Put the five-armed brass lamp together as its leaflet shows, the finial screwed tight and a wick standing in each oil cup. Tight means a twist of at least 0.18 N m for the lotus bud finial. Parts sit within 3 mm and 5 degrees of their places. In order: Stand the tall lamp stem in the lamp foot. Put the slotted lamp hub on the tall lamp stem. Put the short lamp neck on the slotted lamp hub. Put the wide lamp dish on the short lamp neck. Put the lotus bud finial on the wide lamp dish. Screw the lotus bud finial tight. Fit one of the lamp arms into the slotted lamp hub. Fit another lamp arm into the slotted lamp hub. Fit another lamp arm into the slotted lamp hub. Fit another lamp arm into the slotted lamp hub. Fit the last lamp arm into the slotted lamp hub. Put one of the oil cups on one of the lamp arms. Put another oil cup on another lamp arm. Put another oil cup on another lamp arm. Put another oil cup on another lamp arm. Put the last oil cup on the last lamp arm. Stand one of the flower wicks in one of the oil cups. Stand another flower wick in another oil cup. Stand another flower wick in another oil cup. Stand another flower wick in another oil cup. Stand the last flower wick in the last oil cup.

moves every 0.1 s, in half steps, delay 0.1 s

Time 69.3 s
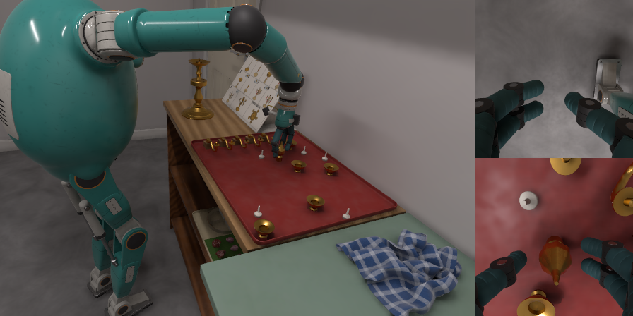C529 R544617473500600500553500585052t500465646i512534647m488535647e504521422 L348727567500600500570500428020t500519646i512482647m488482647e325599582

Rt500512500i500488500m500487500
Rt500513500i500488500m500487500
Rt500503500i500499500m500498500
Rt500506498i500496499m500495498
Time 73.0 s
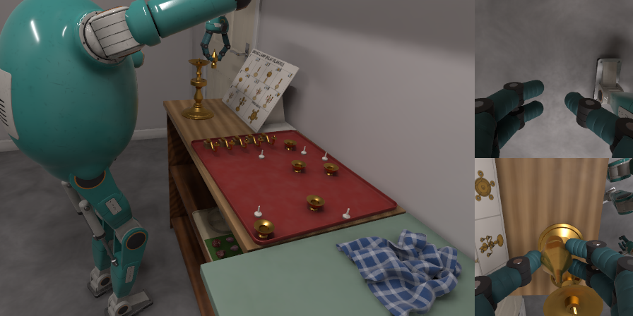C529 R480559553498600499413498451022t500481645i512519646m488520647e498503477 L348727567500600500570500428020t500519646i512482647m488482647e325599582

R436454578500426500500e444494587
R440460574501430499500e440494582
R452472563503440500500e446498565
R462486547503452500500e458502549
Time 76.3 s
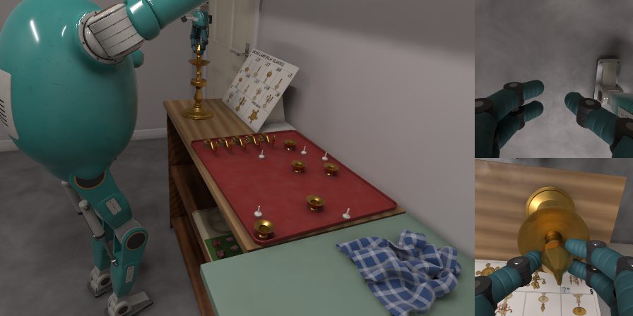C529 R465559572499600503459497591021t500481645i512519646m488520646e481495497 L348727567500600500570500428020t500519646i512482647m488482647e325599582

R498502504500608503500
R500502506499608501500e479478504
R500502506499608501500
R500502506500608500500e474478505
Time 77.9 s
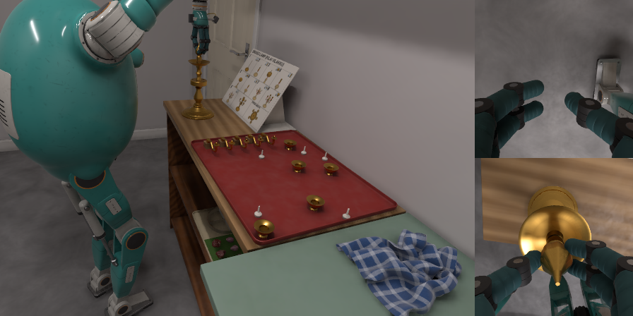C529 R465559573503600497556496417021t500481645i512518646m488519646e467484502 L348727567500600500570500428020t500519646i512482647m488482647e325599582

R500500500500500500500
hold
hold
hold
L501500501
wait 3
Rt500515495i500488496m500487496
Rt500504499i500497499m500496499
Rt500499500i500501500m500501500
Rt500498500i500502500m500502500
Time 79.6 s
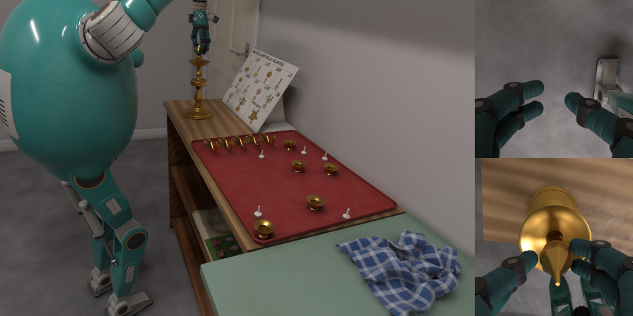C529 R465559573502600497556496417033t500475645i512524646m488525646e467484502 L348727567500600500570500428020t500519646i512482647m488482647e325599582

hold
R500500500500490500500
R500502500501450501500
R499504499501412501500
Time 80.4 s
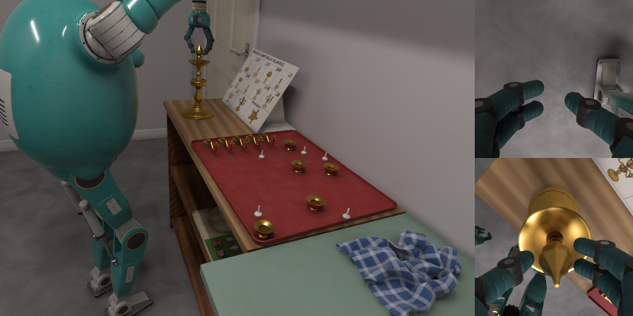C529 R465559573503600499598497479038t500472645i512527647m488527647e472487500 L348727567500600500570500428020t500519646i512482647m488482647e325599583

R500500500501394499500
R501502499500394500500e521518493 L499500499
R501500499501392499500
R501500499501392499500
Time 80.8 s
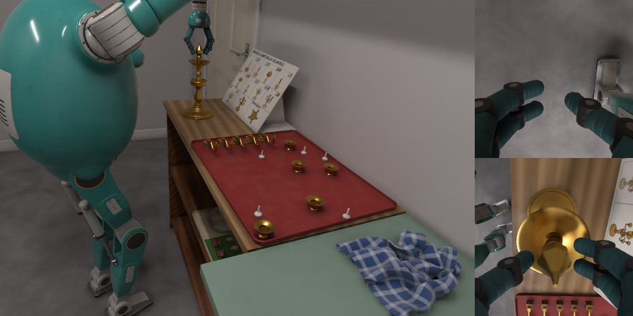C529 R465560573503600501582497557038t500472645i512527647m488527647e477491499 L348727567500600500570500428020t500519646i512482647m488482647e325599583

R501500499500392500500e516520496
R501502499500394500500
R503500500501394499500
R503502500501394499500e513522502
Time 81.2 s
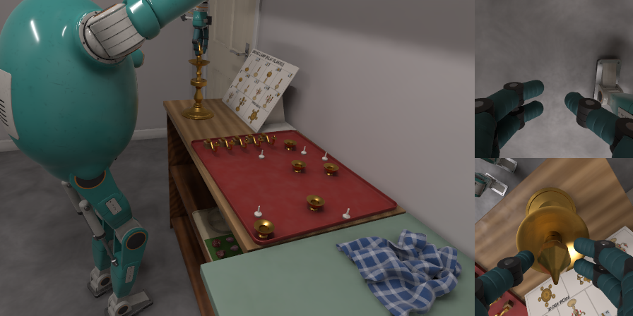C529 R465559572501600502513498599038t500472645i512527647m488527647e481496498 L348727567500600500570500428020t500519646i512482647m488482647e325598583

R503500500500392497500
R501500501500392497500e507518504
R500502500501392499500
R501500501501394499500e504516504
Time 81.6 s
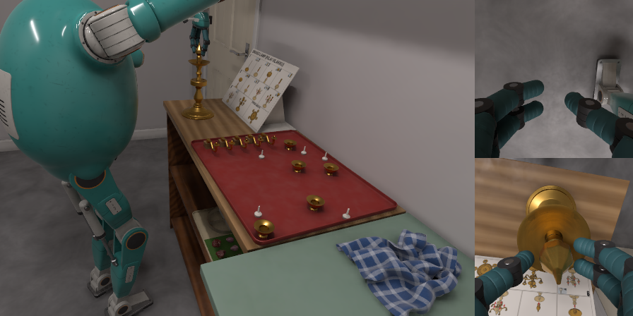C529 R466560573499600501436498577038t500472645i512527647m488527647e484500499 L348727567500600500570500428020t500519646i512482647m488482647e325599583

R501498501501394499500
R499500501500392497500
R499504501500392497500e501516507
R500500503503392497500
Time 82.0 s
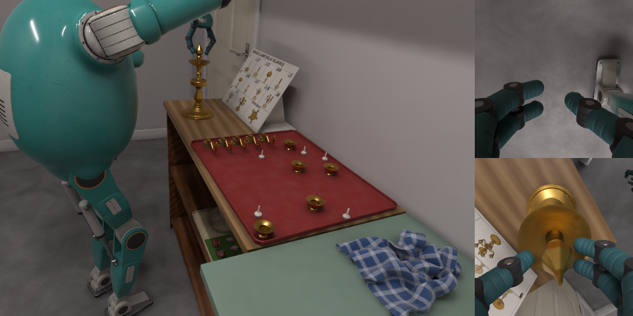C529 R466560573499600500400499506038t500472645i512527647m488527647e485505500 L348727567500600500570500428020t500519646i512482647m488482647e325599582

R500500500501392499500e503510503
R500502500501394499500
R499500501503394497500
R497498500503392497500e500510503
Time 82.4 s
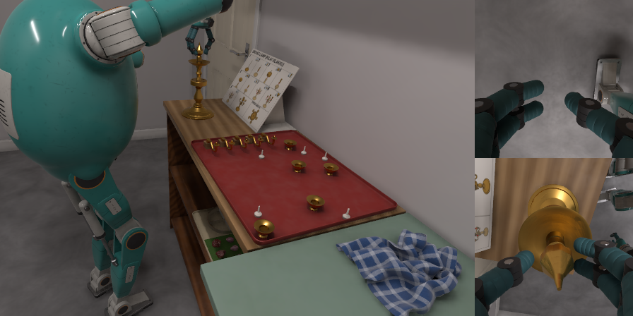C529 R466560573499600499427499431038t500472645i512527647m488527647e485508501 L348727567500600500570500428020t500519646i512482647m488482647e325599583

R497500500501392499500
R500500500501402499500t500505500i500495500m500495500e500506503
R500504500500442500500t500512500i500488500m500488500
Ri500488500m500488500
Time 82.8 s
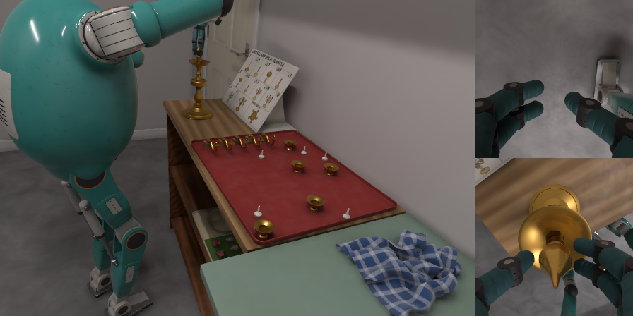C529 R465560573500600499499499400036t500473645i512526647m488526647e485510501 L348727567500600500570500428020t500519646i512482647m488482647e325599583

Rt500506498i500495498m500496499
R500500500500500500500t500513494i500492496m500490496
Rt500522489i500486493m500484492
R500498500500510500500i500485494m500483493
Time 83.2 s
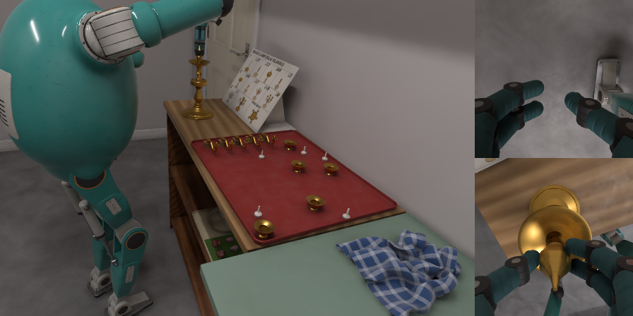C529 R465560573500600499507499400024t500479645i512519646m488521647e485510502 L348727567500600500570500428020t500519646i512482647m488482647e325599583

R501498499500550500500t500522490i500484494m500481493
R501498499499590501500
R501498499499606501500e496484496
R500498500499606501500
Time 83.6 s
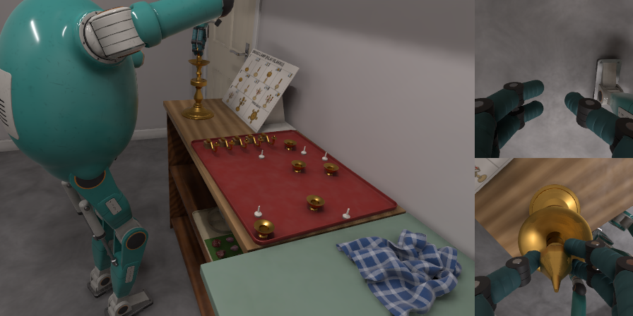C529 R465560573500600499471499404022t500481645i512518646m488520646e485510501 L348727567500600500570500428020t500519646i512482647m488482647e325599583

R500498500499606501500
R500498500499608501500e497484497
R500498500499608501500
R501498501499608501500
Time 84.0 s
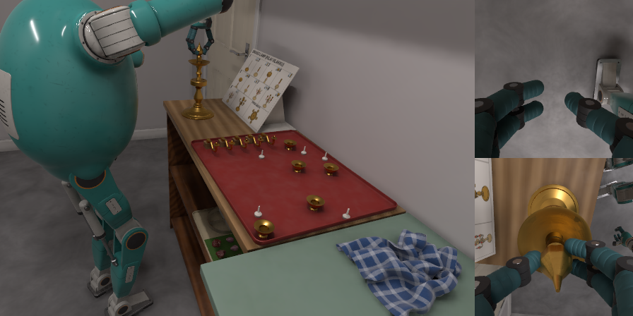C529 R466560573500600500410500456022t500481644i512518646m488521646e485506500 L348727567500600500570500428020t500519646i512482647m488482647e325599582

R500498503499608501500e494482497
R500498503499608501500
R501498504499608501500
R501498504500608500500e493480496
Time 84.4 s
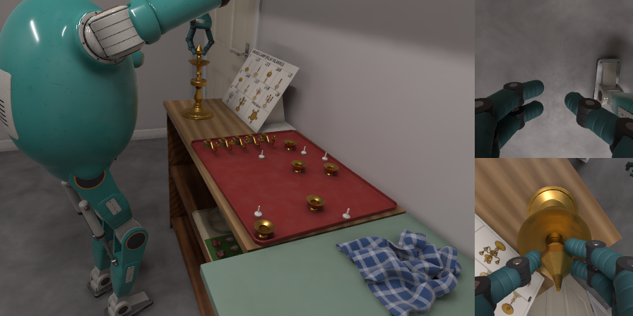C529 R465560572500600500407500536022t500481644i512518646m488521646e484503500 L348727567500600500570500428020t500519646i512482647m488482647e325599583

R503498503500608500500
R503498503500608503500e490480496
R503498503500608503500
R503498503500608500500
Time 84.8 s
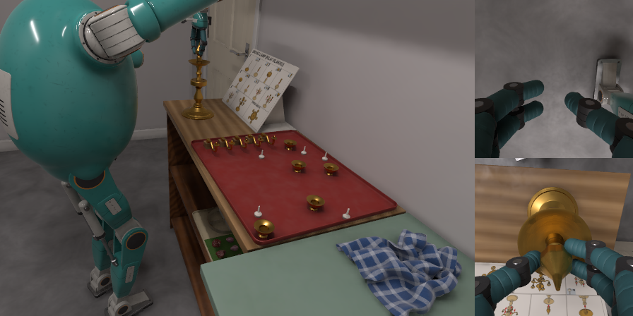C529 R465560572500600500463500593022t500481644i512518646m488521646e482499499 L348727567500600500570500428020t500519646i512482647m488482647e325599583

R503498503499608501500e487480501
R504498504499608501500
R504498502499608501500
R504498502500608500500e484476498
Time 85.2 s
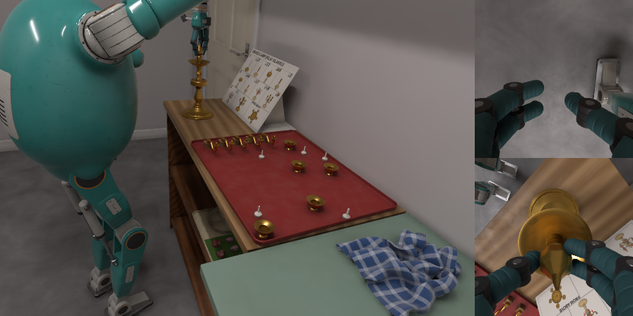C529 R464560572500600500542500591022t500480645i512518646m488520646e480495499 L348727567500600500570500428020t500519646i512482647m488482647e325599582

R504498502499608501500
R504498502499608501500
R503498500499608501500e480478502
R503498500499608501500
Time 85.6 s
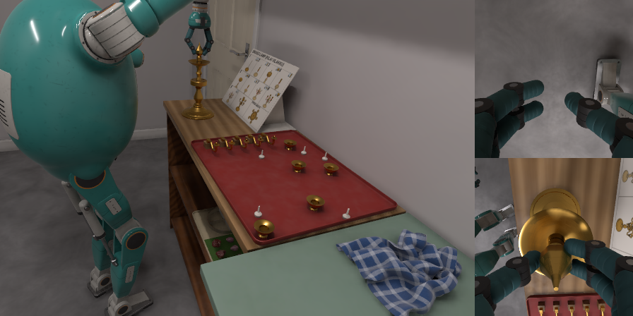C529 R465560573500600500595500530022t500480645i512518646m488520646e476491499 L348727567500600500570500428020t500519646i512482647m488482647e325599583

R503498500499608501500
R501498499499608501500e476478504
R500498500499608501500
R500498500499596501500
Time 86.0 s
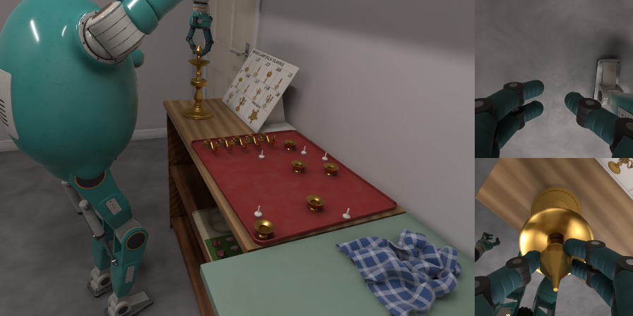C529 R465560573500600500587500450022t500480645i512518646m488520646e472487500 L348727567500600500570500428020t500519646i512482647m488482647e325599582

R499498499499556501500
R497498500500518500500
hold
R497498500500500500500
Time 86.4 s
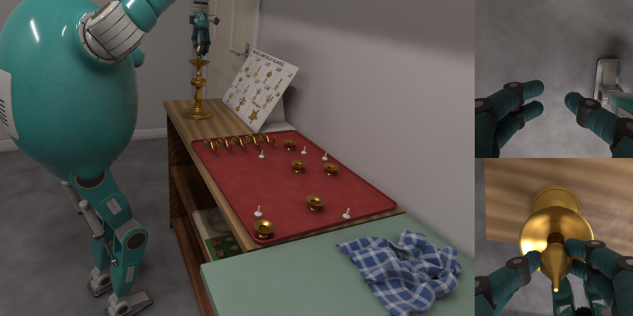C529 R465560573500600499556499417022t500481645i512518646m488520646e469485500 L348727567500600500570500428020t500519646i512482647m488482647e325599582

Rt500515494i500489496m500486495
Rt500505499i500497499m500496499
Rt500499500i500501500m500501500
Rt500498500i500502500m500502500
Rt500497500i500503500m500503500
Rt500496500i500504500m500504500
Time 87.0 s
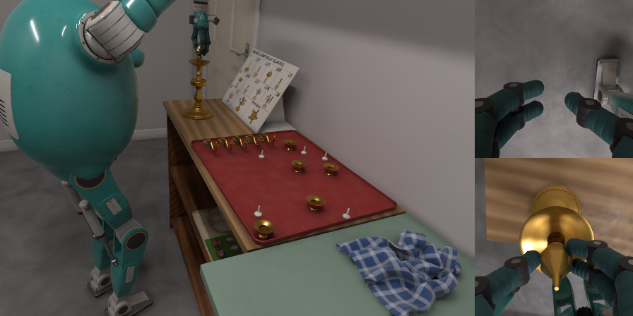C529 R465560573500600499555499417026t500479645i512520646m488523647e469485501 L348727567500600500570500428020t500519646i512482647m488482647e325598582

Rt500495500i500506500m500504500
Rt500496500m500502500
Rt500497500i500503500
hold
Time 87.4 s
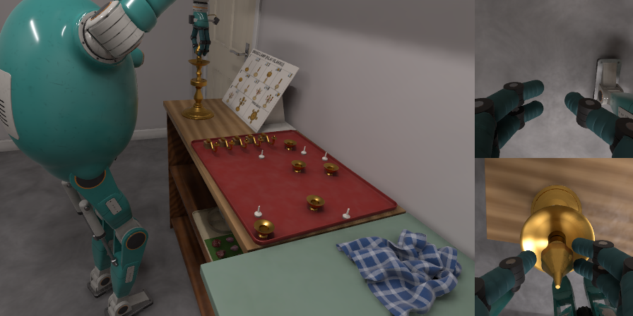C529 R465560573500600499556499417036t500474645i512526646m488527647e469485501 L348727567500600500570500428020t500519646i512482647m488482647e325599582

R501500499500490500500
R501500499500450500500e509504497
R499500499501412499500
R499500499501396499500
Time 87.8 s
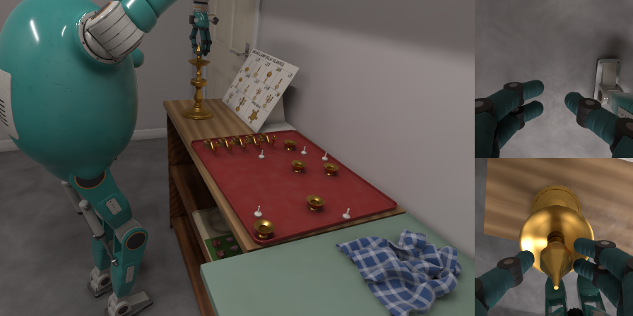C529 R465560573500600499569499427038t500472645i512527646m488527647e470485500 L348727567500600500570500428020t500519646i512482647m488482647e325599583

R501496499501392499500e520516495
R501500499501392499500
R500500500501394499500
R501500499501394499500e517518498
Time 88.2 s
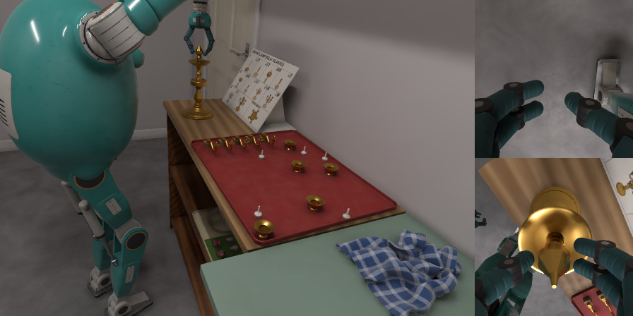C529 R465560573501600500600499500038t500472645i512527646m488527647e475489500 L348727567500600500570500428020t500519646i512482647m488482647e325599583

R501500499501392499500
R500500497501392499500e514516497
R501502499501392499500
R501498499501394499500
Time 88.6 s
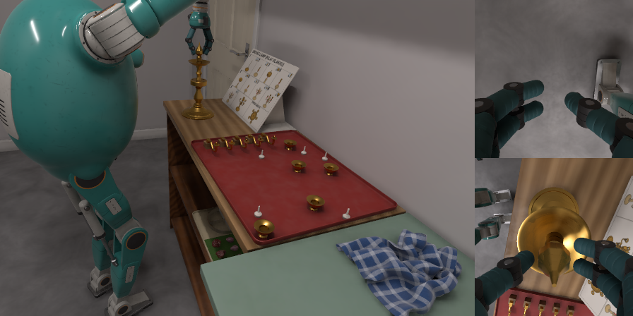C529 R465560572501600500568499573038t500472645i512527646m488527647e479493499 L348727567500600500570500428020t500519646i512482647m488482647e325599583

R501500499501394499500e513518499
R501500501501392499500
R501500501501392499500
R501502499501394499500e510518502
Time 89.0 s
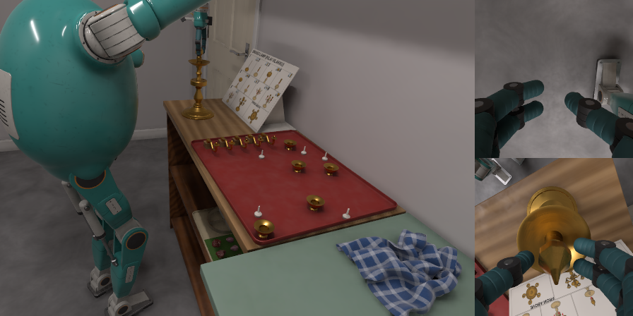C529 R465560573500600501493499600038t500472645i512527646m488527647e482498499 L348727567500600500570500428020t500519646i512482647m488482647e325598582

R501500499501394499500
R501500501501392499500e506514503
R500502503501392499500
R499500501501392499500
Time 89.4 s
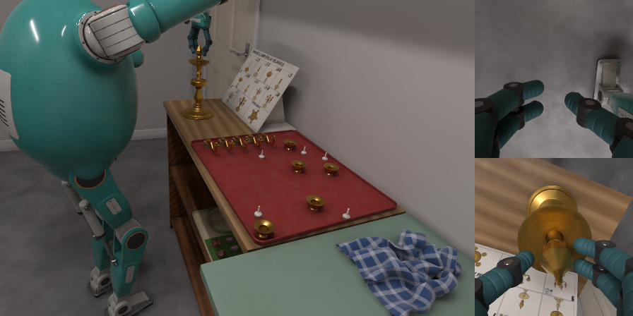C529 R466560572499600501422499563038t500472645i512527646m488527647e484502499 L348727567500600500570500428020t500519646i512482647m488482647e325599582

R500500500500392497500e503514503
R501500501501392499500
R500498500501392499500e503512503
R501502501501394499500
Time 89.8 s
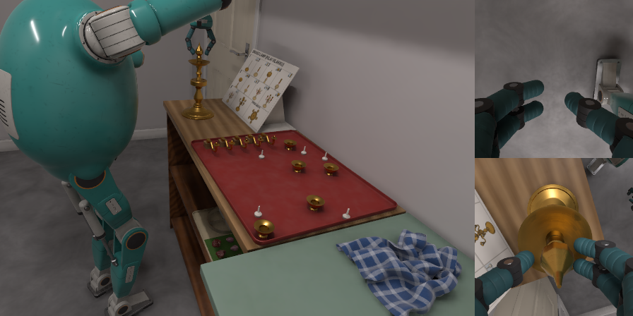C529 R465560573499600500401499485038t500472645i512527646m488527647e485506500 L348727567500600500570500428020t500519646i512482647m488482647e325599583

R499500501501394499500e501510504
R499500501501392499500
R500500500503392497500
R500500500501394499500e501510501
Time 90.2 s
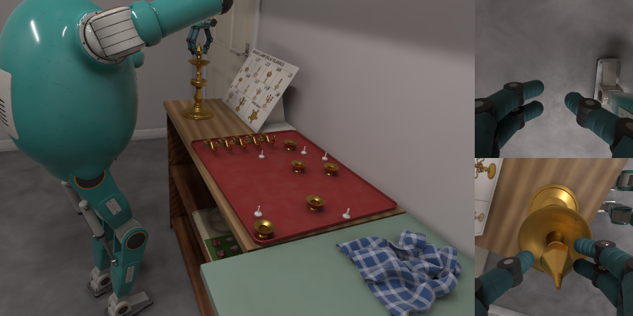C529 R465560573500600499444499417038t500472645i512527646m488527647e485509501 L348727567500600500570500428020t500519646i512482647m488482647e325599583

R499500499501404499500t500504500i500495500m500495500
R497500500501442499500t500511500i500488500m500488500
R500502500500480500500t500511500
Rt500503499i500498499m500497499
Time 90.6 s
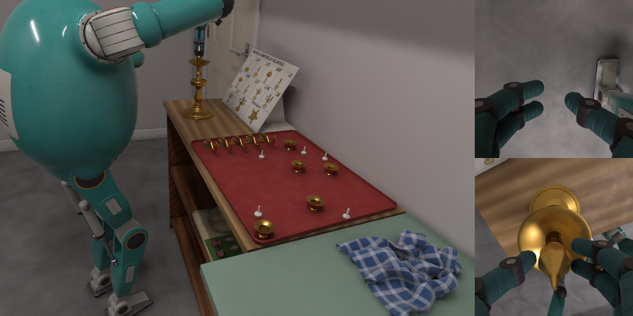C529 R465560573500600500505500400029t500476645i512523647m488522647e486511501 L348727567500600500570500428020t500519646i512482647m488482647e325599583

Rt500510495i500495497m500491496
Rt500519491i500488495m500484493
R500500500500512500500t500522491i500486495m500482493
R500498500500550500500t500522491i500486495m500481493e497490497
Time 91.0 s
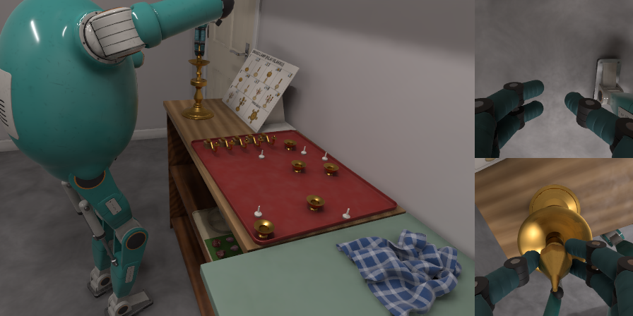C529 R465560573500600499507499400023t500479644i512518645m488520646e486511502 L348727567500600500570500428020t500519646i512482647m488482647e325599583

R500498500499588501500t500519493i500489496m500484494
R501498499499604501500t500514495i500492498m500486496
R500498500499608501500e499484496
R500498500499608501500t500517493i500489496m500484494
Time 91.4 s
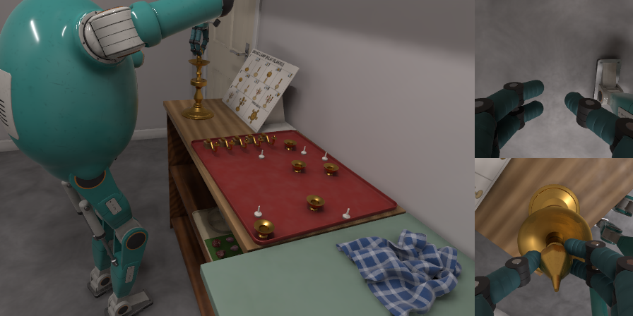C529 R465560573500600500452499412022t500480645i512518645m488520647e485509501 L348727567500600500570500428020t500519646i512482647m488482647e325599583

R500498500499608501500t500519492i500487495m500482493
R501500501499608501500t500521491i500485495m500480492e496484496
R501500501499608501500
R501498501499608501500
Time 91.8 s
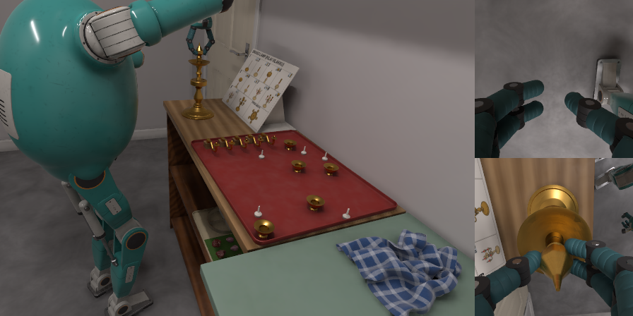C529 R466560572499600500403499475022t500481644i512518646m488521647e485506500 L348727567500600500570500428020t500519646i512482647m488482647e325599583

R500498503499608501500e494482497
R500500503500608500500
R501500504500608500500
R503498503499608501500e492482497
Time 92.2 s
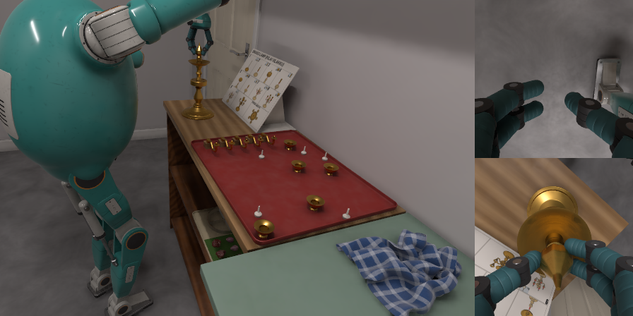C529 R465560572500600500416500554022t500481644i512518646m488520647e484502499 L348727567500600500570500428020t500519646i512482647m488482647e325599583

R503498503499608501500
R503500503500608500500e489480497
R503500503500608500500
R504500504499608501500e487480498
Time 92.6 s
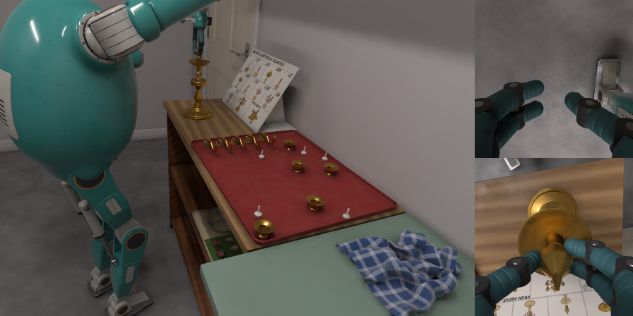C529 R465560572500600500483500598022t500480644i512518646m488520647e482499499 L348727567500600500570500428020t500519646i512482647m488482647e325599583

R504500504500608503500
R504500502499608501500
R504500502499608501500e483478500
R504500502499608501500
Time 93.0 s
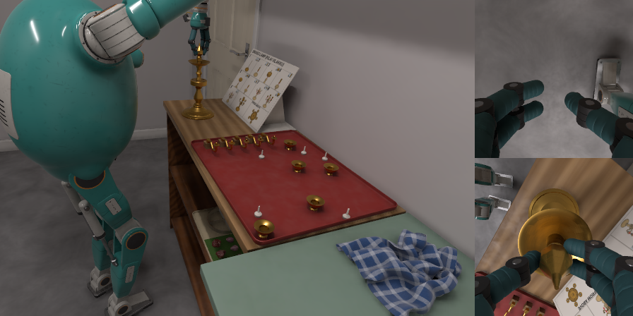C529 R464560573500600500560500580022t500480645i512518646m488520646e480495499 L348727567500600500570500428020t500519646i512482647m488482647e325599583

R503500500499608501500
R503500500499608501500e482478504
R503500500497608500500
R500500500497608500500
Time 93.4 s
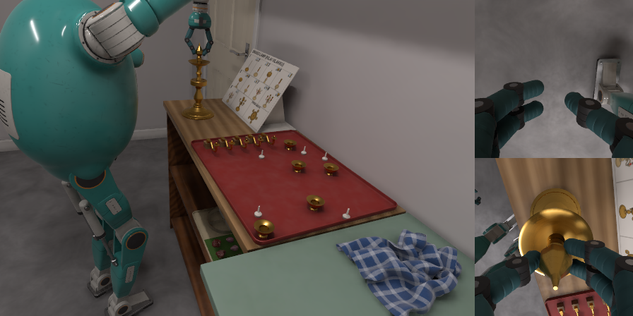C529 R465560573500600500600500510022t500480645i512517646m488520646e476490499 L348727567500600500570500428020t500519646i512482647m488482647e325599582

R500500500499608501500e477480502
R500500500499606501500
R500500500499596501500t500518493i500489496m500483494
R499500499499558501500t500520492i500487495m500481493
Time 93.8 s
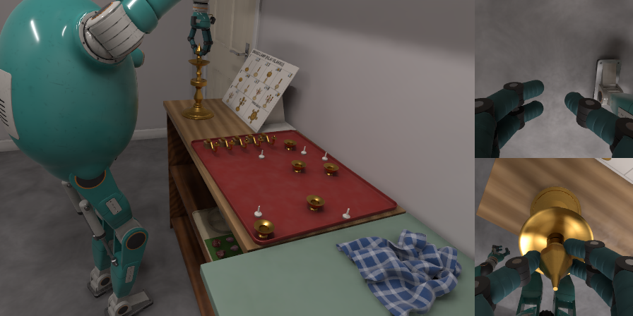C529 R465560573501600499575499434022t500480645i512517646m488520646e471486500 L348727567500600500570500428020t500519646i512482647m488482647e325598582

R497500500t500521491m500480492
R497500500500502500500
hold
hold
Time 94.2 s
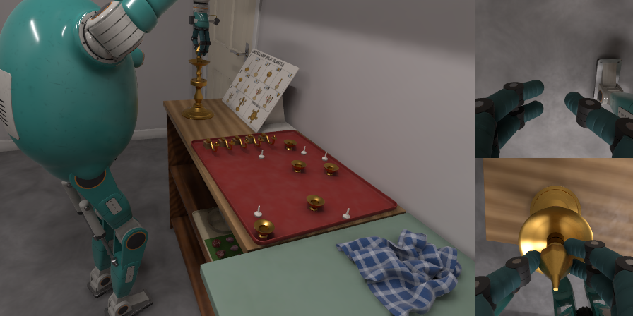C529 R465560573501600499555499416022t500480645i512518646m488520646e470485501 L348727567500600500570500428020t500519646i512482647m488482647e325599582

Rt500515494i500490497m500486495
Rt500504499i500497499m500496499
Rt500499500i500501500m500501500
Rt500498500i500502500m500502500
Rt500497500i500503500m500503500
Rt500496500i500505500m500504500
Rt500495500i500507500m500505500
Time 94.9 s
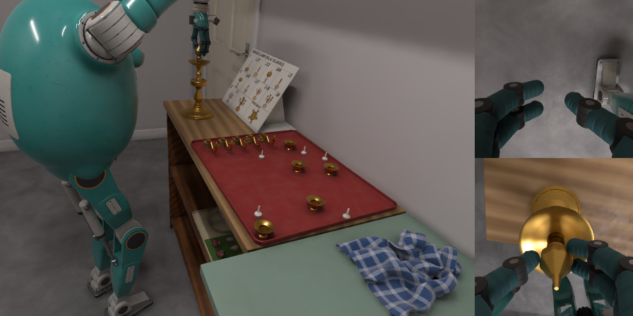C529 R465560573500600499555499417029t500477645i512521646m488524647e470485501 L348727567500600500570500428020t500519646i512482647m488482647e325599582

Ri500506500m500503500
Ri500503500
hold
R500500500500490500500e500498497
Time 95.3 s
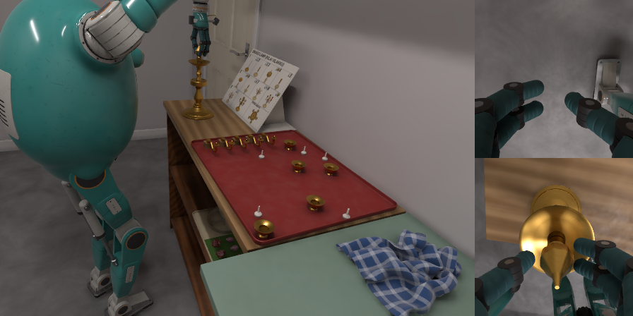C529 R465560573500600499556499417037t500473645i512527646m488527647e470485501 L348727567500600500570500428020t500519646i512482647m488482647e325599582

R500500500500450500500e509506497
R500500500501410499500
R501498499501396499500e520516495
R500500497501394499500
